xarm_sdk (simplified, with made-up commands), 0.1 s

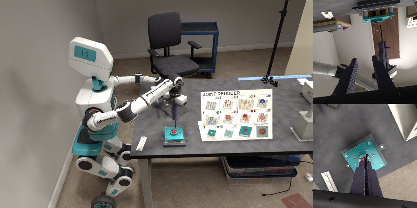R 537 -228 160, 0 0 -100, 76 -65 0, 3. L 461 -54 162, 0 -100 -1, 100 0 0, 36. Base. Camera 451 -1253 990, -2 82 -57, 100 -2 -6
right.set_servo_cartesian([537.2, -228.0, 159.7, -179.7, 0.0, 49.1])
right.set_gripper_position(22)
left.set_servo_cartesian([460.9, -54.2, 162.0, -163.5, 89.7, 106.7])
left.set_gripper_position(240)
base.move(0.0, 0.0, 0.0)

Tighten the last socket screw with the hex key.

right.set_servo_cartesian([553.8, -211.5, 159.7, -180.2, -0.1, 75.6])
right.set_gripper_position(0)
left.set_servo_cartesian([460.9, -54.3, 162.1, -166.6, 89.7, 103.5])
base.move(-0.1, 0.0, 0.0)
